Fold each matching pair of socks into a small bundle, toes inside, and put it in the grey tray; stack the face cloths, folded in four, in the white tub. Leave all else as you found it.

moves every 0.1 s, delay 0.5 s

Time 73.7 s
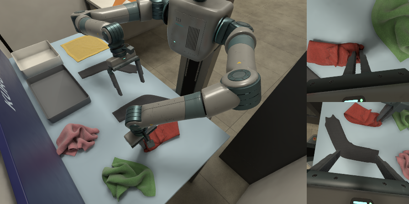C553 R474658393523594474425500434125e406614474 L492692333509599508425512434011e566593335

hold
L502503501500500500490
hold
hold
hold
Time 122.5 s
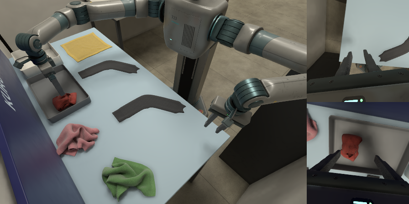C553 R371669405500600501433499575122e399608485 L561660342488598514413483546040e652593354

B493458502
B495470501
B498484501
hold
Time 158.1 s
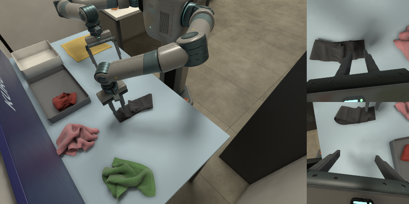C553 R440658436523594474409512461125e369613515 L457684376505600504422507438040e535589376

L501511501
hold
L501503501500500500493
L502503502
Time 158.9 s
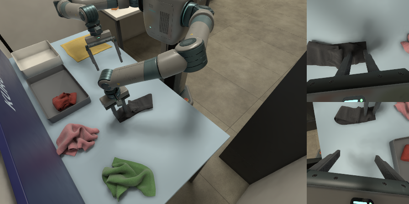C553 R440658436523594474409512461125e369613515 L458692376505600504422507438040e535593375

L505502504501500498493e496502501
L505502504502500498500e496502501
L506502504502500498495
L506502504
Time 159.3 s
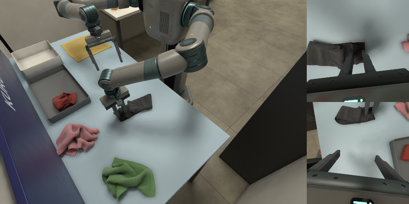C553 R440658436523594474409512461125e369613515 L459692377506600505422507438029e535593375

L506502504501500498495
L506502504501500498500
L505502504501500498500
hold
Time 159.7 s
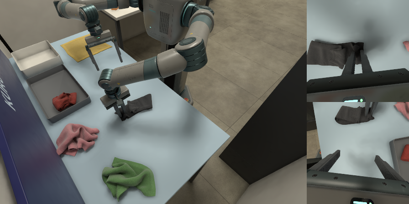C553 R440658436523594474409512461125e369613515 L459692377507600505422509438018e534593375

hold
L503503502501500499500
L503503502501500499495
L502503501501500499495
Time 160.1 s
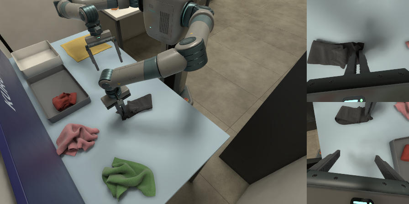C553 R440658436523594474409512461125e369613515 L461692378508599506422511438009e534592375

hold
L502502501
hold
hold
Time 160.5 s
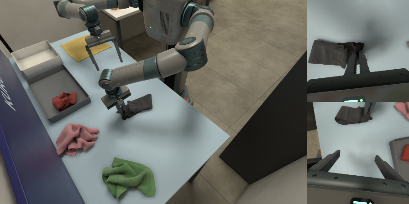C553 R440658436523594474409512461125e369613515 L461692379509599507422511438009e534592375

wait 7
L504496502499501501500
L505490504499502502500
L507485505498502503500
L508482506498503504500
L510481507497503504500
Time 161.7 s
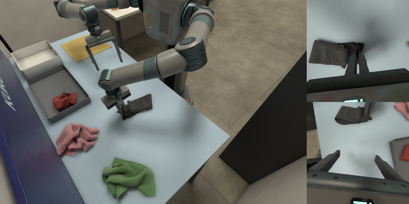C553 R440658436523594474409512461125e369613515 L461692379509599507422512439007e534593375

L511481508497503504500
L513482509498503504500
L514482510498503504500
L516483512498503504500
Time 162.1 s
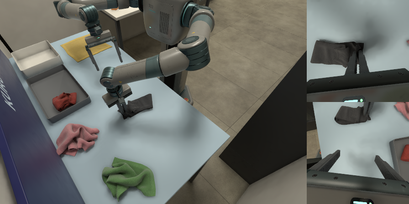C553 R440658435523594475409512461125e369613515 L463689380507600506420509440007e538590375

L518484513497504505500
L519486513497504505500e524487500
L520488514497504505500e525489500
L521490515497504505500
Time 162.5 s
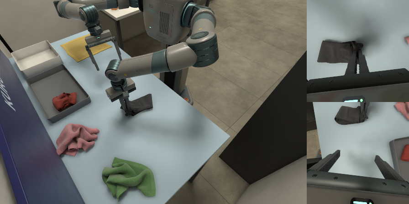C553 R440658436523594474409512461125e369613515 L466684382503600503418504442007e543587374

L522492516497504505500
L522494516497504505500
L522497516497504505500
L521499515497503505500
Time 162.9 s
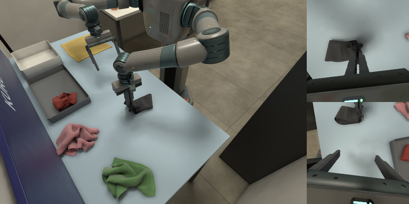C553 R440658436523594474409512461125e369613515 L471679385498600500416498445007e551583374

L520502515497503505500
L520504515497504505500
L519506514497504504500
L518508513497504504500e518506499
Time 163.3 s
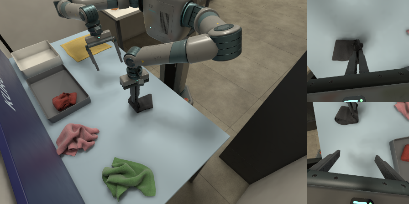C553 R440658436523594474409512461125e369613515 L477677390492600496414492449007e559580374

L517510512498503504500e516507499
L515512512498503505500
L514513511498503505500
L512514509497504505500
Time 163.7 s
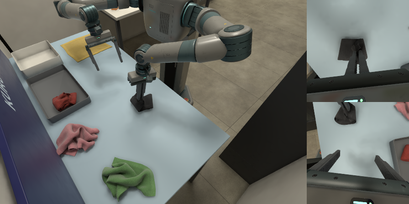C553 R440658436523594474409512461125e369613515 L483678394487599493413485453007e567581374

L510513508497504504500e513520497
L508513507497503504500e513524496
L507512506497503503500e512525496
L505509504
